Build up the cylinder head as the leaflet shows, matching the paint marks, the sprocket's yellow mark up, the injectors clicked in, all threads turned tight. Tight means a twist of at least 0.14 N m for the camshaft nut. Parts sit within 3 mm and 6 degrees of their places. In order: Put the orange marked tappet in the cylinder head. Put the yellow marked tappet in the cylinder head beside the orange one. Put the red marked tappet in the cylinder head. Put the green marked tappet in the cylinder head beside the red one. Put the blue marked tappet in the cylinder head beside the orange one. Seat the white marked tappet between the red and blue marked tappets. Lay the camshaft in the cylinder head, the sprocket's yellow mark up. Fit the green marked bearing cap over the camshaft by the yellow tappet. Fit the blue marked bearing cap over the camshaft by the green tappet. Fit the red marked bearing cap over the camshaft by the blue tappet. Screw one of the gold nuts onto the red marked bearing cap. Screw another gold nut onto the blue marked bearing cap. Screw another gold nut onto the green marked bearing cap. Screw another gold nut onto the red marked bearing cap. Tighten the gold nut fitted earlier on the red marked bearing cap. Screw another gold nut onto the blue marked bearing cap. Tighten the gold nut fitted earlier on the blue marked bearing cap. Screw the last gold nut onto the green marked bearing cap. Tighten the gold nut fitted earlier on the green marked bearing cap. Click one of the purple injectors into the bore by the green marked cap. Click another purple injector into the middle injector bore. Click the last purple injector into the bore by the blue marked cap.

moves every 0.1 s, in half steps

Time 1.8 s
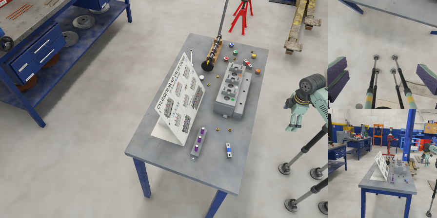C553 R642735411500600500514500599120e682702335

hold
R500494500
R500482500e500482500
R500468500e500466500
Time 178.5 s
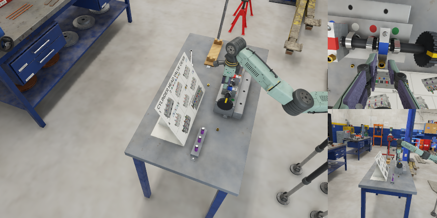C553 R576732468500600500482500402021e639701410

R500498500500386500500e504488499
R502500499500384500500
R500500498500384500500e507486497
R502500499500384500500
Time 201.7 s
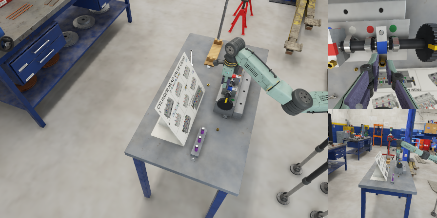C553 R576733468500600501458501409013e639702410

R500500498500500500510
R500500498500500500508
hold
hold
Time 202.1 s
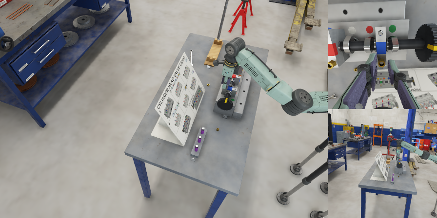C553 R576733468500600501458501409022e639702410

hold
hold
R500484500
R500468500500498500506
R499462494500488500500
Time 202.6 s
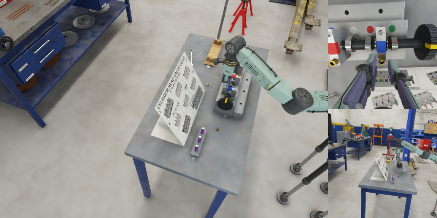C553 R576729468500600501459501409022e639700411

R496466483500472500500
R492478471500454500500
R491486461500440500500e510486482
R492494457500432500500e509490478
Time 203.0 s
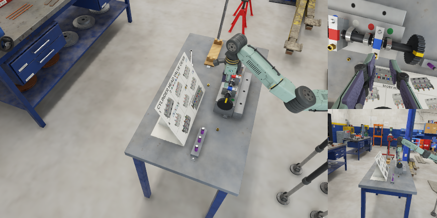C553 R575724462500600501489501401028e640697410

R492498457500430500500e509492478
R490502456498430500500e509496480
R490500455498430500500e509496480
R490500456500428500500e509496480
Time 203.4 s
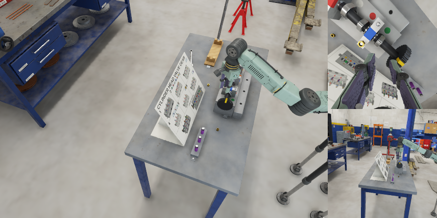C553 R573724453500600500540500408028e642696405

R490500456500430500500e511498480
R490502456500430500500e509496481
R492502457500430500500e509496481
R492500457500428500500e508496483
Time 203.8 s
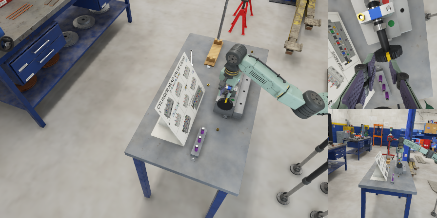C553 R571724445500600500577500436028e644695401

R490500456500430500500e507496487
R490500456500430500500e507496487
R492502457500430500500e508498485
R490504456500428500500e507498487
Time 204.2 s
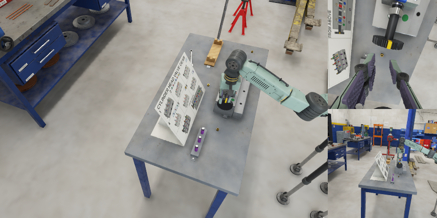C553 R569724435500600500599500484028e646694398

R490510456500430500500e505500487
R491526461498436500500
R492546465498444500500
R494576472500456500500
